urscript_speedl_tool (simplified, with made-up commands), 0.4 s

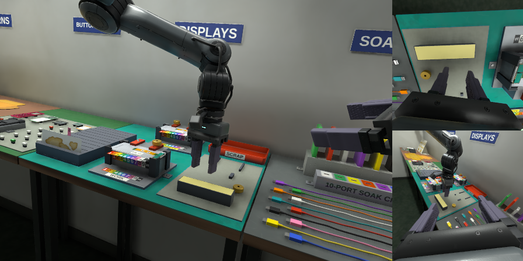R 241 66 390, -45 26 85, 76 -38 52, 94. L 47 251 612, 0 100 0, -82 0 57, 42. Base. Camera 316, 3 25 97, 99 -10 0

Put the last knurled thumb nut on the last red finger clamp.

right: speedl(in_tool([0.000, 0.000, 0.000, 0.00, 0.00, 0.00]), a=5)
right: rq_move(0)
left: speedl(in_tool([-0.045, -0.094, 0.000, 0.00, 0.00, -0.27]), a=5)
left: rq_move(141)
set_base([0.000, 0.000, 0.000])
